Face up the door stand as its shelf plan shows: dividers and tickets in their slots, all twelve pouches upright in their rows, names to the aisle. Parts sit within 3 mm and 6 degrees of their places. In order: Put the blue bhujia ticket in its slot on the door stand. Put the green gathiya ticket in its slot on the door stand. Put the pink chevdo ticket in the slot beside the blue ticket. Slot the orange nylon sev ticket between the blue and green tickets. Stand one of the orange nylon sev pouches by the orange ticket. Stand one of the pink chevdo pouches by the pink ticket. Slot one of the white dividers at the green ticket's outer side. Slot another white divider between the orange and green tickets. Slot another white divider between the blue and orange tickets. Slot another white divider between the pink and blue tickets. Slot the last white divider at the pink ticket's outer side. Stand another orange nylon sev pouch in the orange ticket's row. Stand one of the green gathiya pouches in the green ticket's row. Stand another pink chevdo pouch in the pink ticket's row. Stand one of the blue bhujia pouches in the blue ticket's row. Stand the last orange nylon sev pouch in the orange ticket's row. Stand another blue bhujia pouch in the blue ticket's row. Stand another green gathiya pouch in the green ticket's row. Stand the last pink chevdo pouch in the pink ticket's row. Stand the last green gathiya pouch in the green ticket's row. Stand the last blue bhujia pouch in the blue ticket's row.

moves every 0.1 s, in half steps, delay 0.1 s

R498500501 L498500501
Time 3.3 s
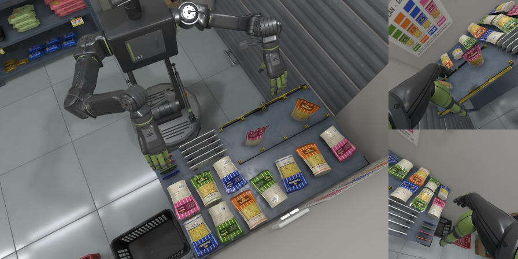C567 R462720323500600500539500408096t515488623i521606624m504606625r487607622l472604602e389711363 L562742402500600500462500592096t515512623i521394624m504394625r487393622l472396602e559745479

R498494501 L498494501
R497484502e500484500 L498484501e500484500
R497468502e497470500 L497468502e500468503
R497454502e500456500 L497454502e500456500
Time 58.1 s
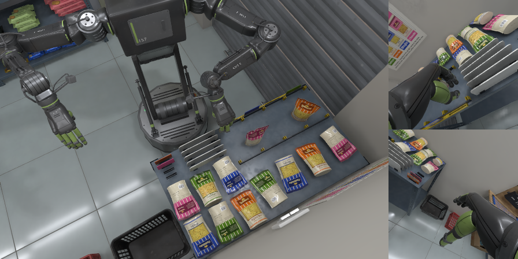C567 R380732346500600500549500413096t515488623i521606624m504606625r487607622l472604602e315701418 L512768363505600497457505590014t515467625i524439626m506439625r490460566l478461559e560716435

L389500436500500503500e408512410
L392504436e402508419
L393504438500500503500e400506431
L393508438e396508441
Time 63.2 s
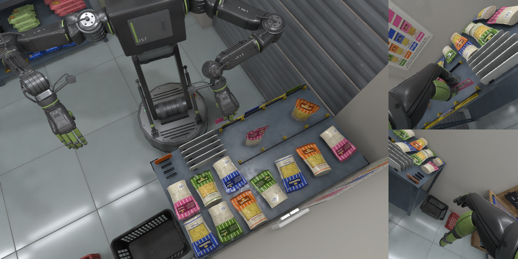C567 R380732346500600500549500413096t515488623i521606624m504606625r487607622l472604602e315701419 L523763375515599500459506591000t515460625i524447626m507446625r490459561l478460555e566711446

L524554517
L509548506
L501532502499500498500
hold
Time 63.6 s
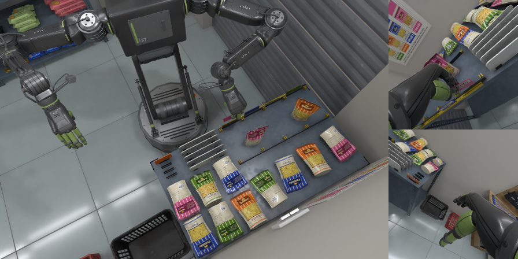C567 R380732346500600500549500413096t515488623i521606624m504606625r487607622l472604602e315701418 L530773380516599501458506591000t515460625i524447626m507446625r490459561l478460555e569715454

hold
hold
L501500502
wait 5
L498502501
hold
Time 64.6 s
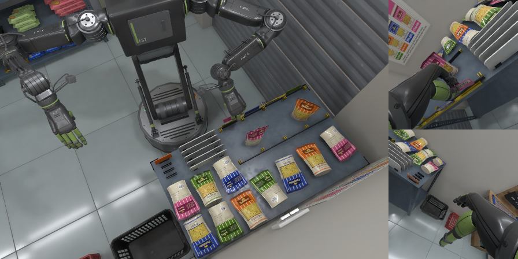C567 R380732346500600500549500413096t515488623i521606624m504606625r487607622l472604602e315701418 L530775380516599501458506591000t515460625i524447626m507446625r490459561l478460555e569716454

hold
hold
L500502503501488502500
L500506503503478500500
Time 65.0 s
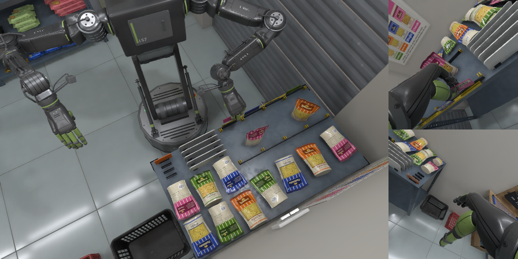C567 R380732346500600500549500413096t515488623i521606624m504606625r487607622l472604602e315701418 L530775380516599501457506590000t515460625i524447626m507446625r490459561l478460555e569716453

L498516501503484500500
L500524500
L501524502
L501518502t501496498
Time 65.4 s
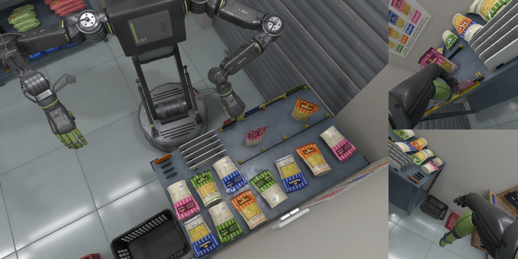C567 R380732346500600500549500413096t515488623i521606624m504606625r487607622l472604602e315701418 L529779380515599504449504586000t515460625i524447626m507446625r490459561l478460555e567718450

L502512499
L502510499
L500510500
L501510502
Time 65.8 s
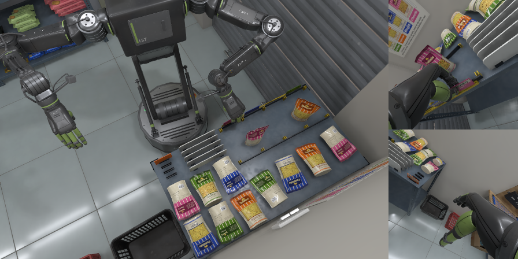C567 R380732346500600500549500413096t515488623i521606624m504606625r487607622l472604602e315701418 L530782380515599504449504586000t515461624i524447626m507446625r490459561l478460555e567720450

hold
hold
hold
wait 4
L494502499e498496494
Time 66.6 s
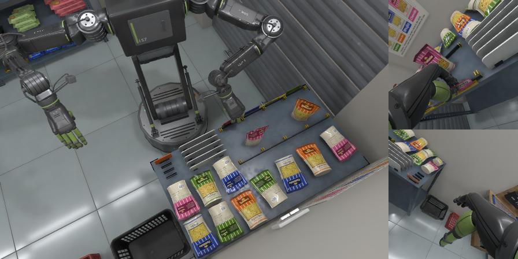C567 R380732346500600500549500413096t515488623i521606624m504606625r487607622l472604602e315701418 L530783380515599504449504586000t515461624i524447626m507446625r490459561l478460555e566720450

L492504499498500504500e497498495
L496508498496500508500e503500508
L502510503494500512500
L506512505491500516500
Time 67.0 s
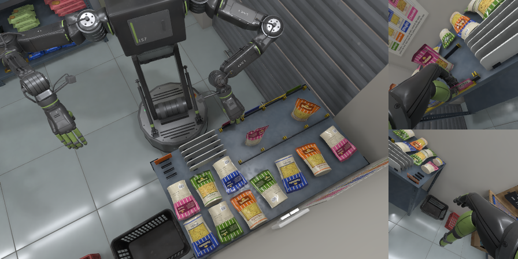C567 R380732346500600500549500413096t515488623i521606624m504606625r487607622l472604602e315701419 L529784379512599502449504586000t515461624i524447626m507446625r490459561l478460555e566720450

L506514505493500515500
L502510503496500508500
L501504502
hold
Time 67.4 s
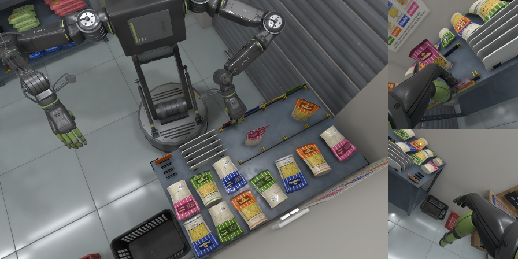C567 R380732346500600500549500413096t515488623i521606624m504606625r487607622l472604602e315701419 L529786380504600498448504585000t515461624i524448626m507446625r490459561l478460555e568720455

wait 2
Lt501498500i500501500m500501500
Lt499500500i500501500m500501500
Lt500502500i500498500m500498500
Lt500504500i501493501m500495500
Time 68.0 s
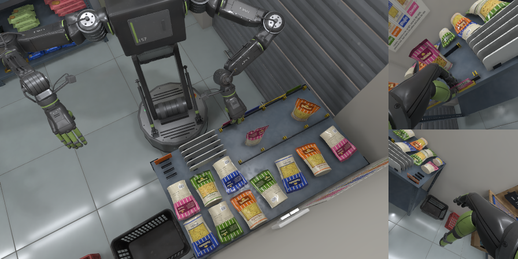C567 R380732346500600500549500413096t515488623i521606624m504606625r487607622l472604602e315701419 L529786380504600498448504586000t514462624i524448626m507446625r490459561l478460555e568720456

Lt501506500i501489501m500493501r500500501l500500501
Li500488500m500493501r500500502l500501502
Lt500502500i499493499r500501503l501501503
Li499500499m500499500r500501503
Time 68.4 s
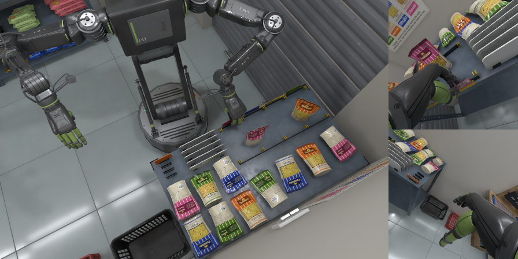C567 R380732346500600500549500413096t515488623i521606624m504606625r487607622l472604602e315701419 L529786380504600498448504586013t515467624i525438626m507440625r490459562l478460556e568721456

L500490503r500500502l500500502
L500472503i500503500r500500502
L496460498l500500501
L485460493
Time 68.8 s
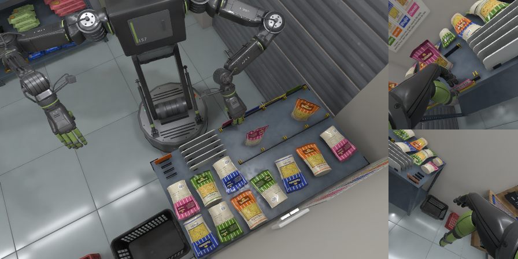C567 R380732346500600500549500413096t515488623i521606624m504606625r487607622l472604602e315701419 L529783380504600498448504586014t514467624i524438625m507439625r490460565l478461559e569720456

L467464481
L447466469500502500500e479494442
L424470458e466496419
L406472446500502500500e449502402
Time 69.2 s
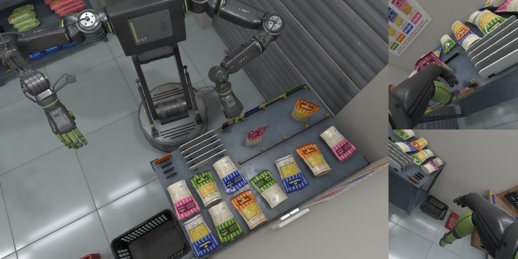C567 R380732346500600500549500413096t515488623i521606624m504606625r487607622l472604602e315701419 L523775376503600498449504586014t514467624i524439625m507439625r490460566l478461559e566718449

L397474440500504503500e439504401
L394476440500504503500e428502404
L392480439500504500500e418498406
L393486441500504500500e409500415
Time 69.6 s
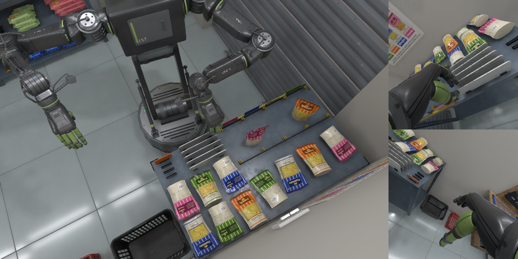C567 R380732346500600500549500413096t515488623i521606624m504606625r487607622l472604602e315701418 L501770363502600498451503587014t514467624i524439625m507439625r490460566l478461559e553718427

L393490441498504501500e404502425
L393496438498504501500e401502435
L393502438498504501500e394500442
L394512440498504501500
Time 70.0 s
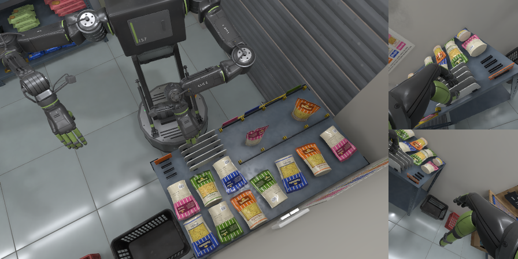C567 R380732346500600500549500413096t515488623i521606624m504606625r487607622l472604602e315701418 L477767349502600498453503588013t514467624i524439625m507439625r490460566l478461559e533718411

L407526448
L428544460498502501500
L456552475
L482554488
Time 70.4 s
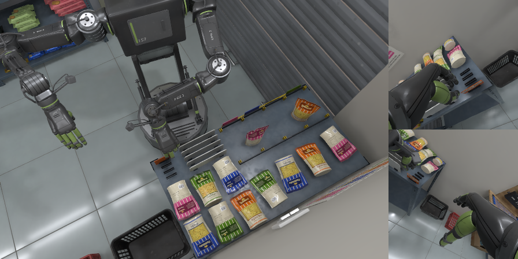C567 R380732345500600500549500413096t515488623i521606624m504606625r487607622l472604602e315701418 L457773338502600499455502589013t514467624i524439625m507439625r490460566l478461559e510721403

L499550498
L502542503e499516506
L502530503
L501512502
